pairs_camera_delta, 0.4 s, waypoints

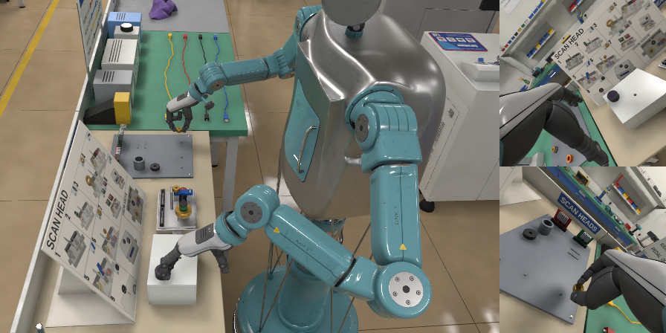R -234 -125 1551, -8 76 64, -100 -9 -2, 7, tips 15 30 124, 15 61 125, 6 44 65. L -109 211 964, -9 77 64, 99 0 15, 96, tips 15 12 123, 21 -106 124, 4 -107 125. Base. Camera 1775, 9 -76 -64

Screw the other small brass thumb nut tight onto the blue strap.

R: position x=+21 y=+39 z=-80 rotation rx=+2.2 ry=-18.7 rz=-15.7 grip=-7 thumb thumb_x=+1 thumb_y=+8 thumb_z=-2 index index_x=+1 index_y=-7 index_z=-2 middle middle_x=+0 middle_y=+0 middle_z=-1 | L: position x=+0 y=+0 z=+0 thumb thumb_x=+0 thumb_y=+0 thumb_z=+0 middle middle_x=+0 middle_y=+0 middle_z=+0 | base forward=+0 left=+0 turn_left=+0.0
